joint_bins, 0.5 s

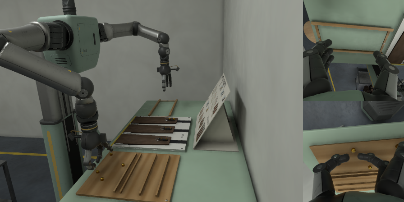R joints 79 87 -115 120 -56 -16 28, 309 -427 33, 1 3 -100, 1 100 3, 18, tips 0 -19 129, 23 102 129, 0 17 131, -23 103 129. L joints 102 67 -117 109 -73 0 -140, 455 389 146, 0 -1 -100, -1 -100 1, 105, tips 0 62 145, 23 -60 147, 0 -61 146, -23 -61 146. Torso joints 859. Base. Camera 718 -1165 505, -22 94 -28, 98 21 -6

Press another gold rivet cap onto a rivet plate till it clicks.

125 126 126 125 134 127 126 36 128 128 128 128 128 128 128 128 128 128 128 128 128 128 128 129 128 128 128 213 128 128 128 128 128 128 128 128 128 128 128 128 128 128 128 128
